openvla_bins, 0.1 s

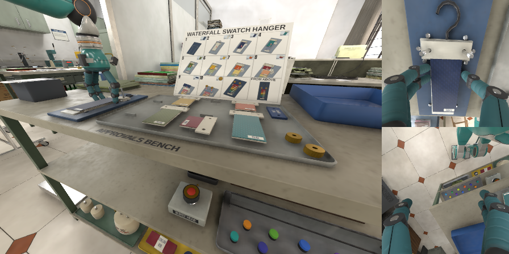R 308 -56 -150, 0 90 45, -74 -30 60, 126, tips 0 -75 146, 12 74 147, -12 74 147. L -296 -102 447, 0 89 45, 93 16 -33, 59, tips 0 40 145, 12 -37 146, -12 -36 146. Base. Camera 138, 0 -89 -45

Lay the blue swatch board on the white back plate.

128 128 128 128 128 128 255 128 128 128 128 128 128 128 128 128 128 128 128 128 128 128 135 128 128 128 128 128 128 128 127 128 128 128 128
